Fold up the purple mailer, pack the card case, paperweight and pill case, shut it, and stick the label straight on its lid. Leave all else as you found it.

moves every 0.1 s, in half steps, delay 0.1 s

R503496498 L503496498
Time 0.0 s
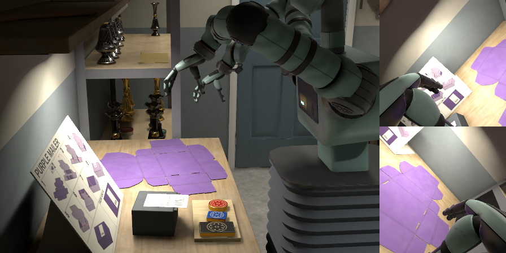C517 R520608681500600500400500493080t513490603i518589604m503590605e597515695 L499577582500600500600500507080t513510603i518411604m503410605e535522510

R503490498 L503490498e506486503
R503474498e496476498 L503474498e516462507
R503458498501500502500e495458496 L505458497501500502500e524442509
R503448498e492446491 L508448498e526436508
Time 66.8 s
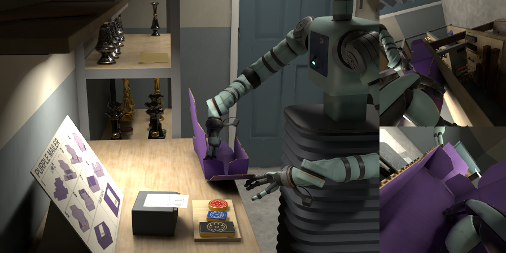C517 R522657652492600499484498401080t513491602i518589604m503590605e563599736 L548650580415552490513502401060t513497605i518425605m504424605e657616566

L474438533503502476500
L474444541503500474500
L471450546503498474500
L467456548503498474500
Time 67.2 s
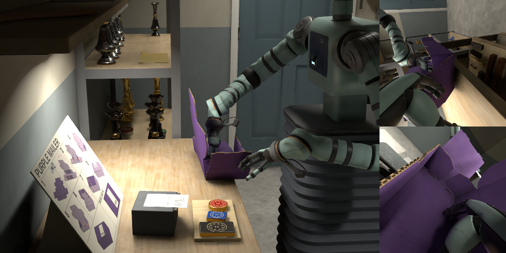C517 R522657652492600499484498401080t513491602i518589604m503590605e563599736 L544639586425565491513502401060t513497605i518425605m504425605e649616560

L465462552504500472500m499499500e411508487
L465468556505500474500e406506495
L467476558505500478500e414506503
Rm500501501 L468486562507500482500e425506516
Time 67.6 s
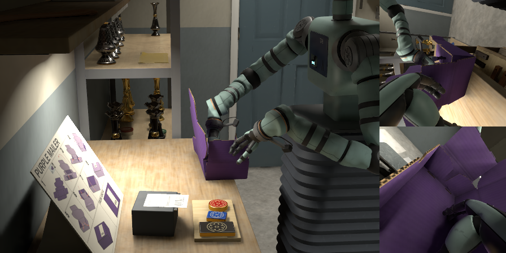C517 R522657652492600499484498401080t513491602i518589604m503590605e563599736 L537631597439579493514502401060t513497605i518425605m503425605e630618557

L472500563515500491500e454512531
L477514559520500497500m501499501e484518543
L477530551526502501500e503520548
L478540541530500504500m501500500
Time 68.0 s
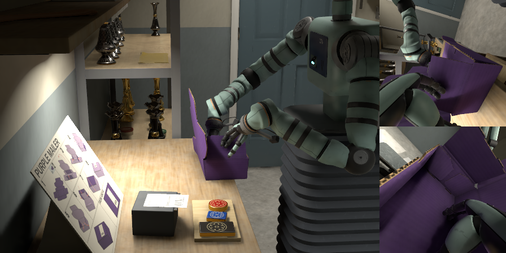C517 R522657652492600499484497401080t513491602i518589604m504590605e563599736 L532631611445584501515510402059t513497605i518427605m503424605e619620563

L487530523520498503500i500495500
Li501495500
Li501495500
L496500500
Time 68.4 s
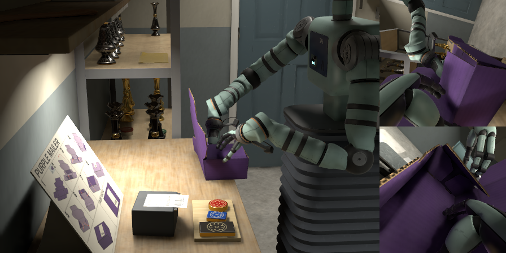C517 R522657652492600499484497401080t513491602i518589604m504590605e563599736 L529636617444582513514525404059t513497605i517426605m504424605e622623569

hold
hold
L494510504504502500500t500497500i500503500m500504500
L492522508508500500500t500496500i500504500m500505500
L492526508508500500500t500496500i500505500m500505500
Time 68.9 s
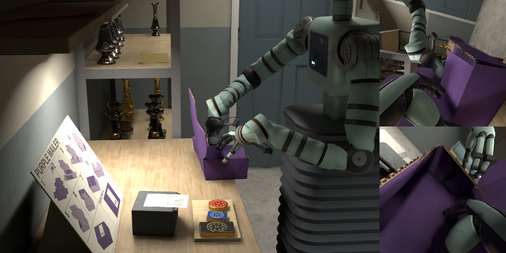C517 R522657652492600499484497401080t513491602i518589604m504590605e563599736 L528638618443581515514527405058t513496605i517424605m504426605e621623569

L490526507506500500500t500496500i500505500m500505500
L490524505t500496500i500505500m500505500
L492522504496500498500t500496500i500505500m500505500
L492516502494500498500t500496500i501501500m500505500
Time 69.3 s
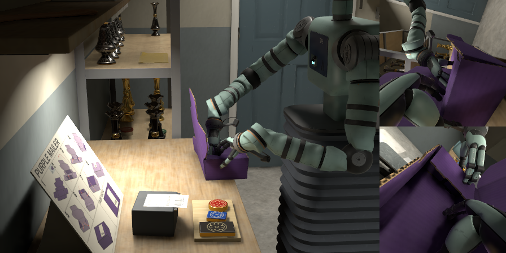C517 R522657652492600499484497401080t513491602i518589604m504590605e563599736 L527643619443580518514531406049t513492605i517428605m504432605e622623572

L492512502494500500500t500496500m500505500
L492518500490500499500t500496500m500501500
L490524495486500497500t500496500
L490524493484500497500t500496500m500499500
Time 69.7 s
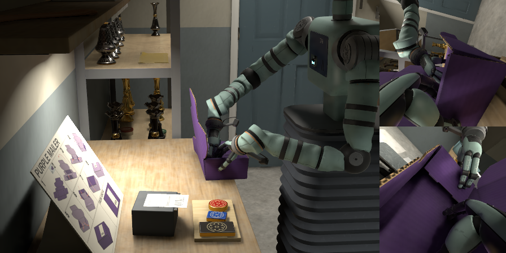C517 R522657652492600499484497401080t513491602i518589604m504590605e563599736 L525648619444582512513523404042t513487605i518429605m504434605e620624572

L490522493484500499500t500496500e493504512
L490516493486498499500t500496500e493504512
L492512494488498497500t500496500
Rm499500500 L492510494490500497500t500496500m500501500
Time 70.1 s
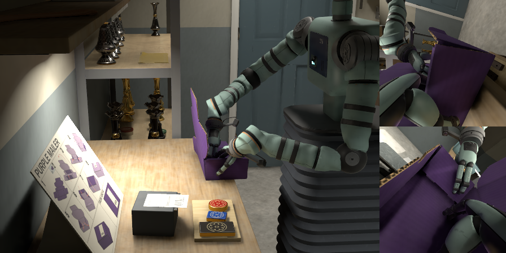C517 R522657652492600499484497401080t513491602i518589604m504590605e563600736 L524651618444583504514514402040t513483605i518428605m504433605e619624574

L494510494490500497500t500496500
L496508492492500500500t500496500m500501500
Rm500500501 L498506494494500500500t500496500m500501500
L498504494494500498500t500496500m500501500
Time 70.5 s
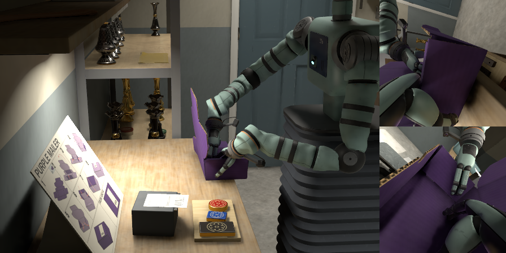C517 R522657652493600499484498401080t513491602i518589604m503590605e563599736 L524653616445584498514507401035t513478605i518428605m503432605e617624574

L496502496494500498500t499496500m500501500
L498502498496500500500m500501500
L498502500t500497500
Rm500499501 L498502500498500500500t500496500m500501500
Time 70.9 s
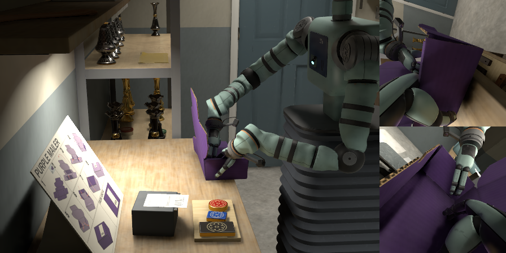C517 R522657652493600499484498401080t513491602i518589604m504590605e563599736 L524653616446584496514504401032t513475605i518428605m503431605e617624573

L498500500496500500500t500496500
Lt500496500
Lt500496500
Lt500496500
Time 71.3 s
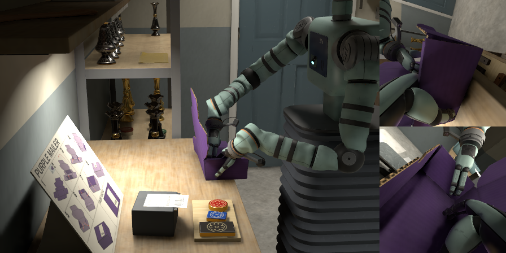C517 R522657652493600499484498401080t513491602i518589604m504590605e563599736 L524654616446584495514503401028t513471605i518428605m503431605e617624574

Rm499499501 L496500498t500500499i500501500
Lt501486494i499511500m500506499
L496498498t503473485i499521497m500512497
L494496500t505464478i499528494m501515496
L494492502t505467479i499521494
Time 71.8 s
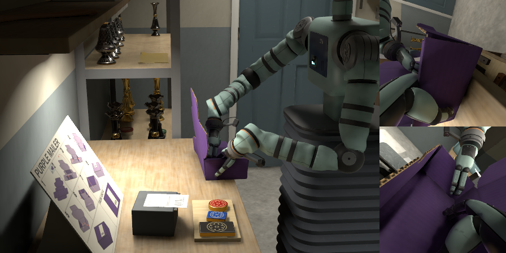C517 R522657652493600499484498401080t513491602i518589604m503590605e563599736 L524654615446584494514502401015t513465603i518437605m503437604e616624574

L494492502t505466479i499519495m500510498
L494490504t504466478
L496490506t504466477m500505499
Rm501500502 L496490506i500512496m500506498
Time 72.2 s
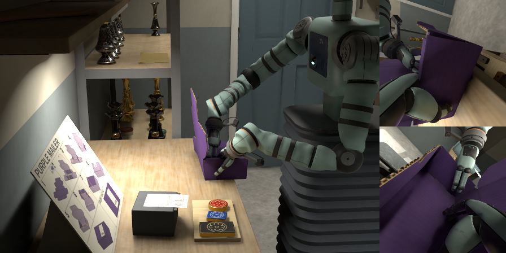C517 R522657651492600499484498401080t513491602i518589604m502589605e563599736 L523653615446584493515501401004t514462603i517446604m503444603e615623573

L498488506502500500500
Lt503467477i500513495
Rm502500501
Rm502501501
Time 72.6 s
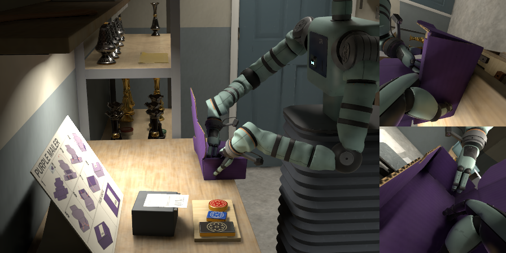C517 R522657651492600498484497401080t513491602i518589604m502589606e563600737 L522653614447584493515501401004t514461603i517445604m503444603e615623573

hold
Rm503501501
hold
Rm503501500
L500492508t501472483i500509497
Rt497504501 L499494510t499479489i501504499m500503499
L499498510t498485493i501500500m500501499
Rm503502501 L499500512t497489495i501496501m500499500
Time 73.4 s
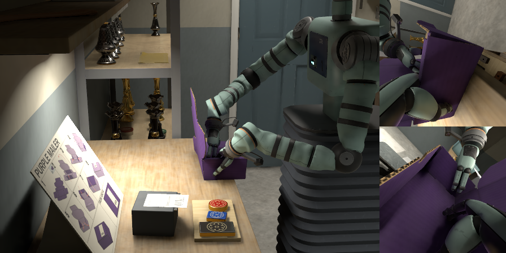C517 R522657651492600499483497401080t514491602i518589604m503589605e563600737 L522653615447584493515501401005t514462603i517446604m503444603e615623574

L499504512t497491496i500495501m500498500
Rm504502501 L499508510t497492497i500495501
L498514508t502490496i500499500m500497501
L496518508t503490497i500499500
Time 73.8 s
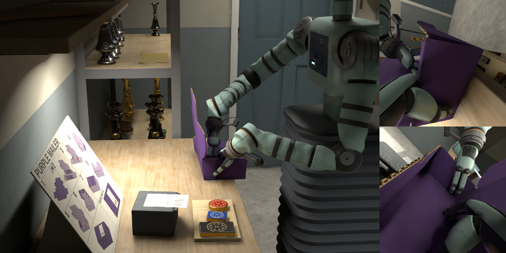C517 R522657652492600499483497401080t513491602i518589604m503590605e563600736 L523654615447584494515502401011t510465604i518441605m503443603e615623574

Rt498503500 L496522506t503490497m500498501e505504512
Rm504501500 L496526504t503490497
L496528504t503490497i500499500
L496526502
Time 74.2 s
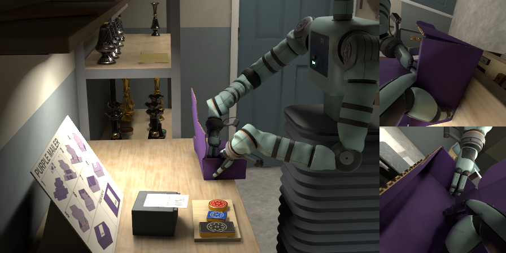C517 R522657652492600499483498401080t512492602i518589604m504592605e563599736 L523655616448585494515502401015t510468605i518440605m503441604e615624575

Rt500502500m503498500
hold
Rm503497501 Lt504489497m500499501
Rm502497501
Rt501503501
Rm502496502
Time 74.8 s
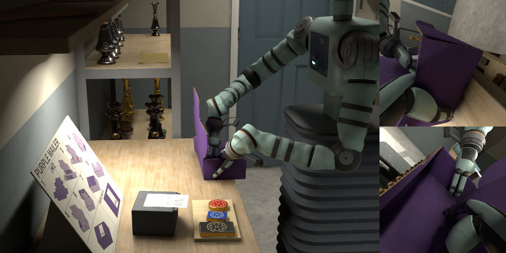C517 R522657652492600499484498401080t512491602i518589604m504592605e563599736 L523655616448585493516502401017t509469605i518440605m503439605e615624575

hold
Rm502495502 L496516500t504492498i500499501
Rm501495501 L496508498t504504500i500497501m500497500
Rt501502500 L496500498t503516499i500495500m500495500
Rt501503500m501494501 L496492496t503519499i500495500m500494500
L498488496t501517499
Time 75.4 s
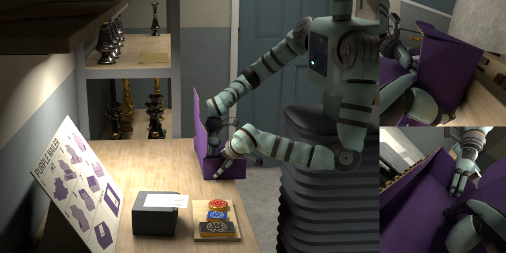C517 R522657651493600499484498401080t513491602i518589604m505591605e563599736 L522654616447585493515502401031t512480605i518435605m503435605e615624575

Rt501503501m500494502 L498486496t500509499
L500486498t500503500
Rm499494502 L500486500
Rm499494502 L500490500
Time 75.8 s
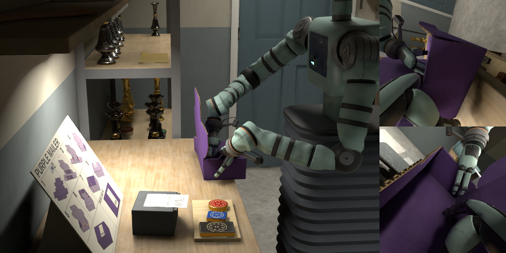C517 R522657651492600499484498401080t513490602i518589604m505591605e563599736 L522652615446584494515502401042t513488604i518434605m503433605e615623573

Rm499494502
hold
Rm499493502
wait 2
Rm499493502
L500498502
Rm498493502
hold
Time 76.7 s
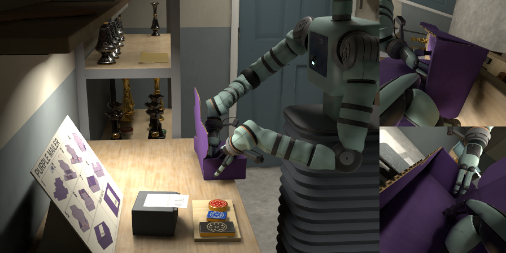C517 R522657651492600499485497401080t513490602i518589604m504590605e563599736 L522651616446584494515502401042t513488605i518434605m503433605e615623573

Rm498492502 L500500500
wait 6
Rm499492501
hold
hold
hold
Rm498491502
hold
Rt502503500
hold
Rm499491502
hold
Rt502504501
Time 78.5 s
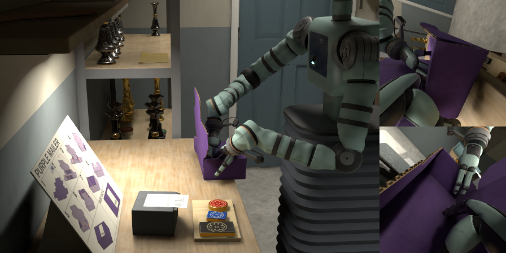C517 R522657651492600499485497401080t513490602i518589604m504590605e563599736 L523651615446584494515502401042t513488605i518434605m503433605e615623573

hold
Rt503504501
hold
Rt503505501m499490502
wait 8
Rm499489503
hold
hold
Rt503504501
Rm498489502
hold
hold
Rt504505501
hold
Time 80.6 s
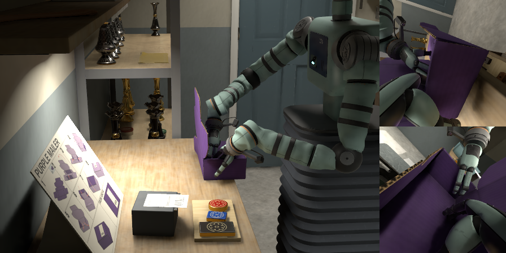C517 R522657651492600498485497401080t513490602i518589604m503590606e563599736 L523651615446584494515502401042t513488605i518434605m503433605e615623573

R497502514502510500500t501514504i500493501m500492500 L500486500500502500500t500505500i500495500m500495500
R494472534500526502500t500519503i500487501m500488500 L502462502500504500500t500510500i500489500m500490500e492496494
R495448554498540504500t499517502i500486501m501490499 L508444504500504494500t500515500i500485500m500485500e481492489
R504446576496544508500t499510500i500489500m500490499 L516438507501504482500t500518499i500484499m500483500e463486482
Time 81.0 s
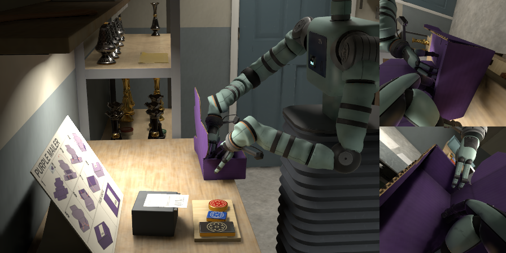C517 R520652658491600499469496405060t513506605i518577606m503579606e566599744 L523645616448585495513502401059t513496605i518424606m503424605e613623572

R509460589494546506500t499506499i500489500m500489500 L515446513502500472500t500514498m500486500e449484485
R505470588494552498500t500506499i500489500m500488500 L509458525504492466500i500492499e442484499
R499478582495556490500t500507500i500489500m500488500e556510539 L498474534506486466500
R496482574493558486500t500509500i500490500m500488500e546510529 L487490545508480468500t500502500
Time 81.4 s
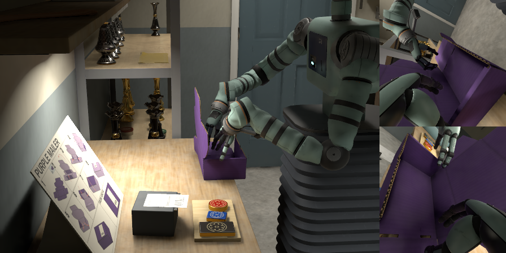C517 R521645677492600498436493424039t513514604i518565606m503566605e579600757 L525636621469595496518502402080t513510603i518411604m503411605e602619571

R494486570493558484500t501512498i499491498m500495499e537504522 L483500553510476471500
R494486570493558484500t500499500i500498500m500499500 L485502555510474471500
R497488556495546488500t500502500i500499500m500498500 L489512545507478476500e470492530
R500492528496524494500t500509498i500493499m500495499 L494534530503486486500e484494505
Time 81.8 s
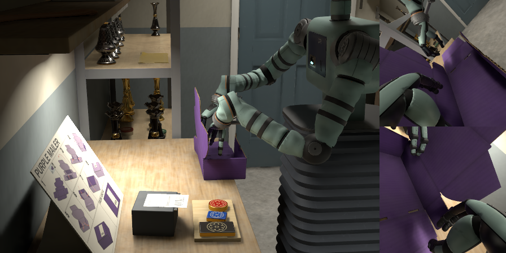C517 R519642691502600494411499455028t513519604i518558605m503561605e586600761 L522638632490600499536502407080t513511603i518411604m503411605e593618579

Rt499500500i500499500m500499500 L497550512502494494500
Rt500507498i500495499m500497499 L500556500502498498500
Rt500496501i500504501m500500501 L502558498
R502498498 L504558500
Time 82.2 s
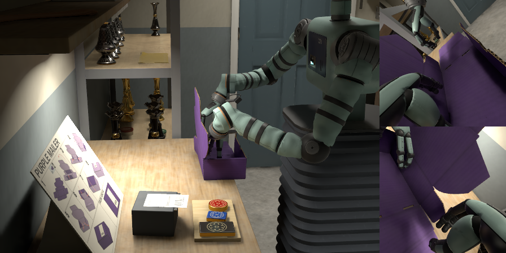C517 R519642692503600493409500458018t513525603i518554605m503557605e586600762 L521650634494600500539502408080t513511603i518411604m503411605e595619580

L502552500e506502492
L502540498e499496486
L502526498e500498492
L502522496
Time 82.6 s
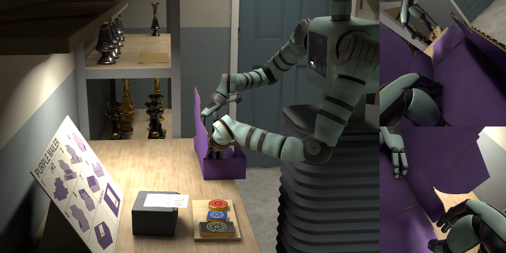C517 R520642692503600493409500458023t513522604i518558605m503557606e586600762 L521657635493600501539503408080t512512603i518411604m503411605e595619578

Lm501499501
Lt502498501
hold
Lt502497501
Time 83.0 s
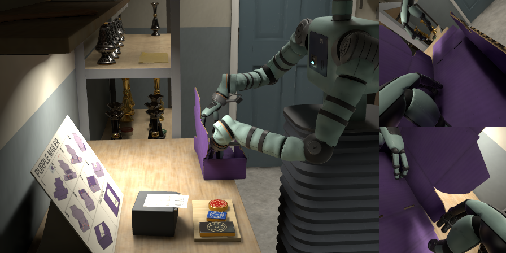C517 R520642692503600493409500458023t513522604i518558605m503557606e586600761 L521657635492600501539504408080t512512603i518411604m503411604e595619578

Lm501498502
R496496498 Lm502498502
Lt502496502
hold
hold
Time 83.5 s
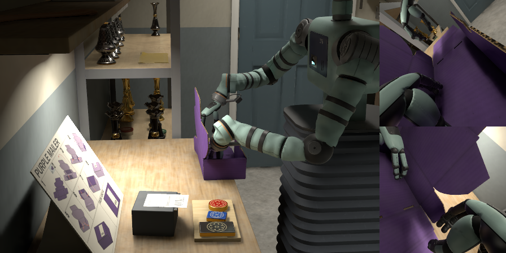C517 R520642691503600493409500458023t513522604i518558605m503557606e586600761 L521657635492600501539504408080t512511603i518411604m503411605e595619578

R466512502492510506500 Lt502496501m501498501
R434528504481522509500
R424534504477524511500 Lm501498501
R428534502477524513500
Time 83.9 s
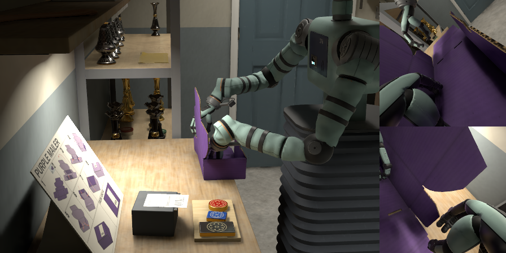C517 R511646692498599484406493468023t513521604i518558605m503557606e586603759 L521657635492600501539504408080t512512603i518411604m503411605e595619578

R455534489478514507500 Lt503495502
R483532477482504501500
R498524466490500499500
R508514462
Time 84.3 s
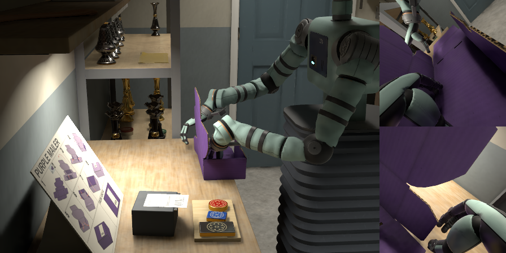C517 R503653688493595471404486477023t513521604i518558605m503557606e586607752 L521657635492600501539504408080t513511603i518411604m504411605e595619578

R525500475496500500500 Lt503495501
R543490490494500500500 Lm501497501
R552490497 Lt502495502
R554494497
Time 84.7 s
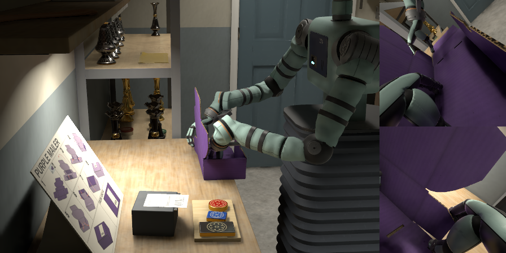C517 R512653683493594468404485478024t513521604i518559606m503557606e592611751 L521657634492600501539504408080t513511603i518411604m504410605e595618578

R553498485 Lt502494502
R548500473502500502500i500498499
R540500460506500504500i500497499
R533500452508500506500i500496499
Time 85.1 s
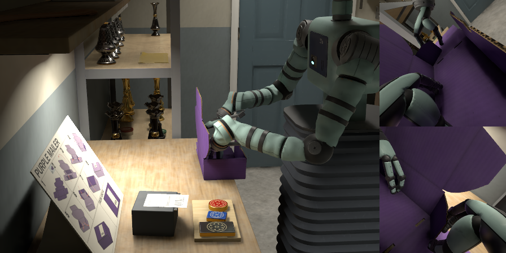C517 R522652678491595470404484478024t513521604i517559605m503557606e601616749 L521657634492600501539504408080t513511603i518411604m504410605e595619578

R521502445511502511500
R507504442515504517500 Lt503494501
R493504440517504517500i501499500
R481502443519506517500 Lm500498501
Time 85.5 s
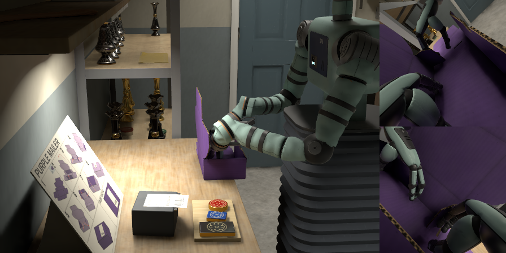C517 R525653667480596480406476478023t513521604i517556605m503557606e605622735 L521657634492600500539503408080t512511603i518411604m504410605e595619578

R469504450521506517500
R462504460519506513500i500501500 Lt503494501
R473502476512504507500
Ri500502500m500502499 Lt503496500m501500501
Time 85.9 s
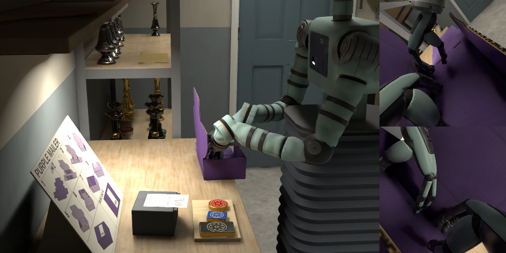C517 R519654659470595492407469478022t513521604i518556605m503556605e603625724 L522657634492600500539503408080t513509603i518411604m502409605e595618578

Rm501503500 Lt503497500
R494500500m501504500 Lm502501501
Rm501505501 Lm503501501
Rm501506501 Lm503501501
Lm503502501
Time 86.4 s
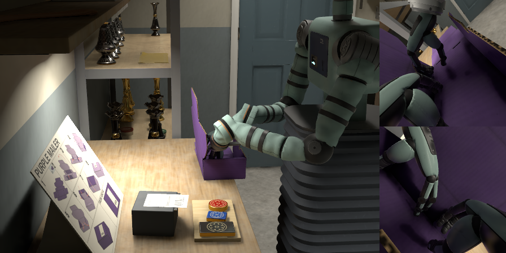C517 R519654658469595493407469479023t513521604i518558605m504556605e603625722 L521657634492600500539503408080t513510602i518411604m502409605e595618578

Rm500506501
Rm500506501 Lm504502501
R500498502m500507500e493498510 Lt504496501
R521486511498498498500m500507500 Lm504503501
R543472522498496496500m500504500 Lm504503501
R541454524503492490500
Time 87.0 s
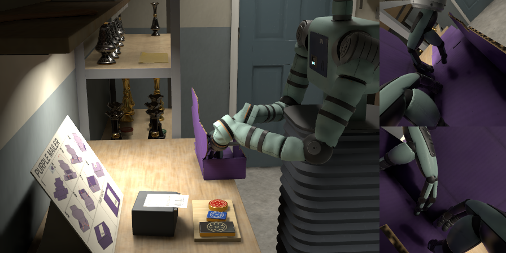C517 R521653659470595492407469479026t513521604i518558605m504561605e604625724 L521657634492600500539503408080t514511602i518411604m503409605e595618578

R527436520507488486500m500499500
R513426519507486484500m500498500e477494509 Lt502495501
R507428516505484482500m500497500e468492504 Lm504504501
R503454512m500497500
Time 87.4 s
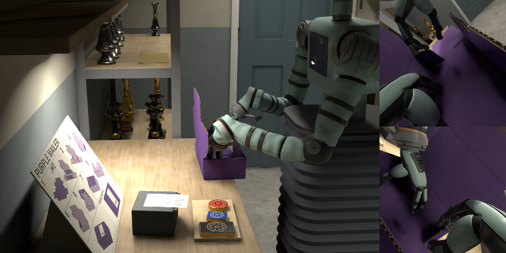C517 R528638664480598493407479469026t513521604i518558605m504561605e603624728 L521657634492600500539503408080t514511602i518411604m503409605e595618578

R500484504502496494500m500497500
Lt501495501
hold
R500498502500500500500 Lm503505502
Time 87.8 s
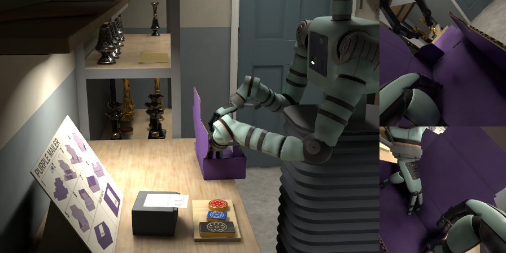C517 R529635665484598494408483466024t513521604i518558605m504558605e602624727 L521657634493600499539502408080t514511602i518411604m504409604e595618578

hold
hold
Lt501495501m503505503
Lm503506503
Lt500495501
